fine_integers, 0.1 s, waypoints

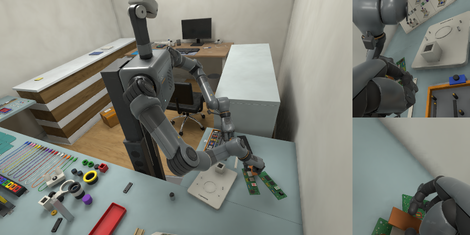R 562 -115 32, -1 0 -100, 100 3 -1, 10, tips 17 27 108, 25 63 109, 6 45 65, -13 42 58. L 421 55 92, 4 -9 -99, -32 94 -10, 0, tips 35 -77 94, 29 -106 123, 6 -40 64, -13 -37 59. Base. Camera 386 -788 877, -24 78 -58, 97 20 -12
56245,-11533,3225,-21818,-22546,115,997,1659,2749,10789,2541,6309,10931,560,4481,6466,-1348,4223,5758,42086,5535,9249,-5091,30759,-1551,0,3507,-7725,9432,2910,-10634,12327,560,-3996,6449,-1300,-3738,5925,0,0,0

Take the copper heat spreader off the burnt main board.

59819,-4868,3061,-20439,-23913,173,0,1799,3743,10385,2442,5317,10431,560,4487,6453,-1335,4228,5742,42111,5573,9223,-5094,30765,-1563,0,3518,-7714,9406,2979,-11035,12104,560,-3998,6439,-1277,-3740,5964,-4,0,5
